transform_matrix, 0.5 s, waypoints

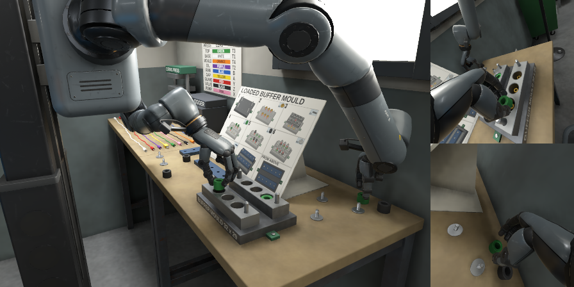R 673 -226 42, 2 1 -100, 64 77 2, 41, tips 17 18 124, 26 76 125, 6 75 125, -13 40 66. L 306 -102 85, 3 -2 -100, -76 64 -3, 21, tips 16 -27 123, 25 -65 124, 6 -64 125, -14 -43 57. Base. Camera 55 -765 409, 33 89 -30, 94 -35 -3
right matrix: -0.770 0.638 0.017 0.673 0.638 0.770 0.014 -0.226 -0.004 0.022 -1.000 0.042; gripper: 0.041; thumb: 0.017 0.018 0.124; index: 0.026 0.076 0.125; middle: 0.006 0.075 0.125; ring: -0.013 0.040 0.066
left matrix: -0.645 -0.764 0.026 0.306 -0.764 0.645 -0.023 -0.102 0.001 -0.034 -0.999 0.085; gripper: 0.021; thumb: 0.016 -0.027 0.123; index: 0.025 -0.065 0.124; middle: 0.006 -0.064 0.125; ring: -0.014 -0.043 0.057
base: 0.000 0.000 0.000

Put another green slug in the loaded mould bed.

right matrix: -0.769 0.638 0.018 0.674 0.639 0.769 0.014 -0.224 -0.005 0.022 -1.000 0.030; gripper: 0.039; thumb: 0.017 0.019 0.123; index: 0.026 0.074 0.124; middle: 0.006 0.074 0.124; ring: -0.013 0.040 0.067
left matrix: -0.645 -0.763 0.026 0.306 -0.764 0.645 -0.024 -0.102 0.001 -0.035 -0.999 0.075; gripper: 0.006; thumb: 0.018 -0.040 0.120; index: 0.025 -0.060 0.123; middle: 0.006 -0.057 0.122; ring: -0.013 -0.043 0.056
